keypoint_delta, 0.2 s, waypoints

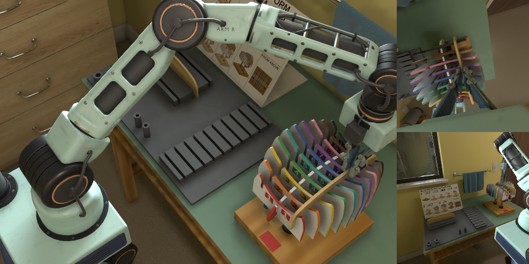R 305 892 588, 0 100 0, 60 0 -80, 5. Base. Camera 1195, -1 80 61, 100 1 0

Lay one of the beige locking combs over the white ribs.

R499494500499500504505500497 B500500500
